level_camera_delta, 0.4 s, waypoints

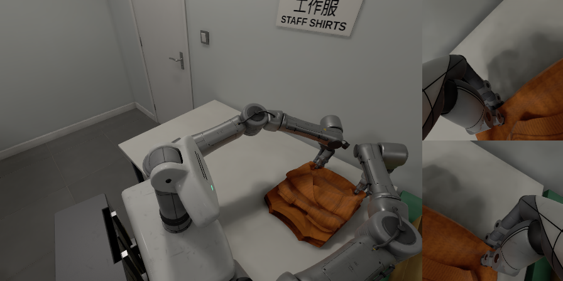R 614 725 544, -36 91 -22, 76 42 49, 2, tips 16 36 135, 26 54 136, 9 55 136, -11 55 133. L 508 730 694, -34 90 -25, -73 -43 -54, 2, tips 16 -37 135, 26 -54 136, 9 -55 137, -12 -52 131. Base. Camera 792, -1 63 78, 100 2 0

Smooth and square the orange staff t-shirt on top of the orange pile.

R501502501500500500498t506545478i493476488m496486493r500497499 L501503501500500500498t506454478i493523488m497516491r500501500 B500500500
